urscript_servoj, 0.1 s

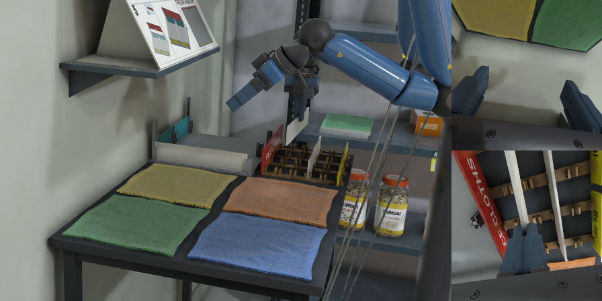R joints -7 -16 125 0 -109 -80, 324 -187 969, 0 0 -100, -100 7 0, 4. L joints 12 -27 144 9 -72 -11, 403 250 1098, 71 0 -70, 0 100 1, 94. Torso joints 822. Base. Camera 83 1574 1395, 24 -92 -30, -96 -27 6
servoj([-0.1141, -0.2845, 2.1764, 0.0011, -1.8945, -1.3913]) # right
rq_move(244) # right
servoj([0.2035, -0.4722, 2.5081, 0.1506, -1.2611, -0.1982]) # left
rq_move(0) # left
set_torso([0.822])
set_base([0.000, 0.000, 0.0000])

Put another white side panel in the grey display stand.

servoj([-0.1049, -0.2158, 2.1318, 0.0014, -1.9183, -1.2607]) # right
rq_move(246) # right
set_base([0.000, 0.000, -0.0002])
